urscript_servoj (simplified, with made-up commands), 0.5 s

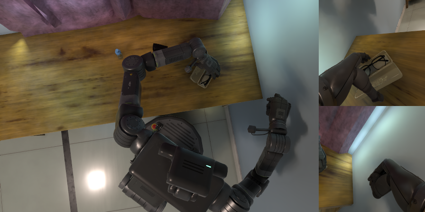R joints 23 26 -8 133 32 -80 11, 470 -171 272, 43 17 -89, 82 33 46, 0, tips 21 44 80, 18 46 124, 6 44 75, -10 40 66, -22 39 59. L joints 51 33 -60 79 83 -66 -54, 484 128 31, -1 6 -100, -9 99 6, 96, tips 15 20 118, 21 -112 120, 4 -114 121, -12 -113 118, -28 -110 98. Torso joints 313. Base. Camera 92 129 1313, 7 7 -100, 59 -81 -1
right: servoj([0.4046, 0.4532, -0.1345, 2.3156, 0.5579, -1.3903, 0.1856])
right: rq_move(255)
right: set_thumb([0.021, 0.044, 0.080])
right: set_index([0.018, 0.046, 0.124])
right: set_middle([0.006, 0.044, 0.075])
right: set_ring([-0.010, 0.040, 0.066])
right: set_little([-0.022, 0.039, 0.059])
left: servoj([0.8866, 0.5820, -1.0457, 1.3716, 1.4523, -1.1603, -0.9461])
left: rq_move(0)
left: set_thumb([0.015, 0.020, 0.118])
left: set_index([0.021, -0.112, 0.120])
left: set_middle([0.004, -0.114, 0.121])
left: set_ring([-0.012, -0.113, 0.118])
left: set_little([-0.028, -0.110, 0.098])
set_torso([0.313])
set_base([0.000, 0.000, 0.0000])

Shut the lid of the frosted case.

right: set_thumb([0.021, 0.045, 0.080])
right: set_index([0.017, 0.048, 0.124])
right: set_middle([0.006, 0.044, 0.074])
right: set_little([-0.022, 0.038, 0.060])
left: servoj([0.9216, 0.5577, -1.0839, 1.3836, 1.3840, -1.1919, -0.8692])
left: set_thumb([0.015, 0.013, 0.123])
left: set_index([0.021, -0.106, 0.124])
left: set_middle([0.004, -0.106, 0.126])
left: set_ring([-0.012, -0.107, 0.122])
left: set_little([-0.028, -0.104, 0.102])
set_base([0.000, 0.000, -0.0001])
